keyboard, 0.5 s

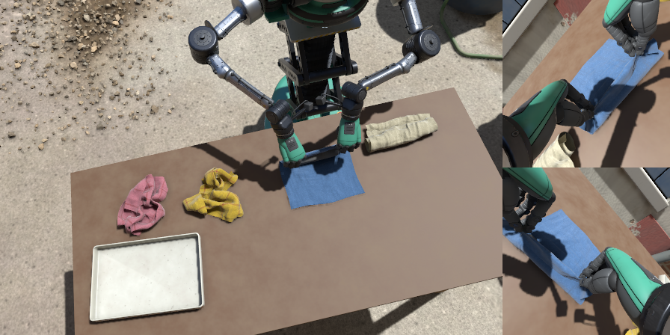R 64 1287 622, -2 100 9, 45 9 -89, 0, tips 14 39 125, 20 50 126, 3 47 125, -12 47 122, -27 49 109. L 221 1291 669, -2 100 9, 7 -9 99, 0, tips 17 -39 125, 23 -50 126, 7 -48 126, -13 -47 122, -28 -49 109. Base. Camera 2154, -6 91 42, 100 7 0

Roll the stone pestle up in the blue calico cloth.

R> d2 f17 s11 i4 j1 L> d2 f11 s9 i4 j1
